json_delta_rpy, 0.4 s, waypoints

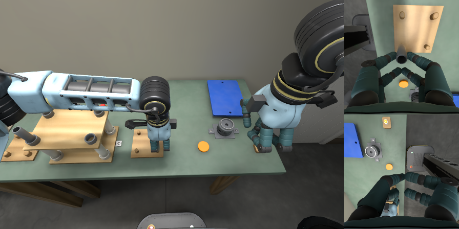R 300 -199 241, 0 0 -100, -100 0 0, 0, tips 1 1 132, 19 13 105, -19 13 106, -19 -13 106. L 367 24 83, 0 0 -100, 100 0 0, 16, tips 19 16 130, 19 -16 131, -19 -7 127, -19 7 127. Base. Camera 127 -4 557, 60 -2 -80, -4 -100 0

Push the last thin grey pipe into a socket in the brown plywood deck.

{"right": {"position": {"x": -0.1, "y": -0.1, "z": 0.0}, "thumb": {"thumb_x": -0.7, "thumb_y": 0.0, "thumb_z": -0.3}, "index": {"index_x": 0.0, "index_y": -0.2, "index_z": -0.2}, "middle": {"middle_x": 0.0, "middle_y": 0.0, "middle_z": 0.3}, "ring": {"ring_x": 0.0, "ring_y": -0.1, "ring_z": -0.1}}, "left": {"position": {"x": -4.7, "y": 37.8, "z": 68.0}, "rotation": {"roll": 0.4, "pitch": 0.0, "yaw": -13.7}, "grip": 0.02, "thumb": {"thumb_x": 0.0, "thumb_y": -1.3, "thumb_z": 0.1}, "index": {"index_x": 0.0, "index_y": 4.1, "index_z": -0.7}, "middle": {"middle_x": 0.0, "middle_y": -6.4, "middle_z": 3.1}, "ring": {"ring_x": 0.0, "ring_y": 6.4, "ring_z": 3.1}}}
